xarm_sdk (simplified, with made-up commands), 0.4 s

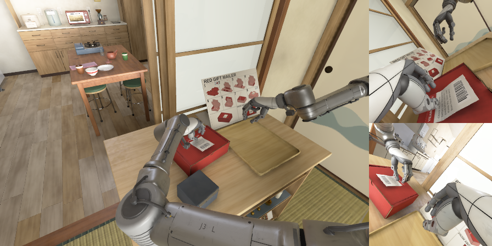R 604 -183 172, 26 13 -96, 86 41 29, 18, tips 16 34 134, 26 68 135, 6 67 136, -11 43 71. L 703 43 99, 13 -45 -88, -24 85 -47, 23, tips 15 -31 134, 26 -71 136, 7 -70 135, -11 -43 71. Base. Camera 195 460 667, 67 -44 -60, -54 -84 1
right.set_servo_cartesian([603.5, -182.6, 172.5, 163.4, -0.2, 115.6])
right.set_gripper_position(146)
right.move_thumb(15.8, 33.5, 134.0)
right.move_index(25.7, 67.7, 135.5)
right.move_middle(6.3, 67.4, 135.5)
right.move_ring(-11.0, 43.3, 71.0)
left.set_servo_cartesian([703.0, 43.2, 99.3, -151.9, -0.1, -164.4])
left.set_gripper_position(189)
left.move_thumb(15.4, -31.2, 133.9)
left.move_index(25.5, -70.6, 135.6)
left.move_middle(6.6, -70.3, 135.1)
left.move_ring(-11.0, -43.1, 71.3)
base.move(0.0, 0.0, 0.0)

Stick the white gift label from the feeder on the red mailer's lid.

right.set_servo_cartesian([604.7, -181.9, 171.2, 163.4, -0.2, 115.6])
right.move_thumb(15.8, 33.3, 134.0)
right.move_index(25.8, 67.9, 135.4)
right.move_middle(6.3, 67.9, 135.2)
right.move_ring(-11.0, 43.3, 71.1)
left.set_servo_cartesian([705.0, 46.9, 100.8, -157.0, 0.2, -165.4])
left.set_gripper_position(362)
left.move_thumb(11.7, -10.4, 135.5)
left.move_ring(-11.0, -43.1, 71.4)
base.move(-0.1, 0.1, 0.0)
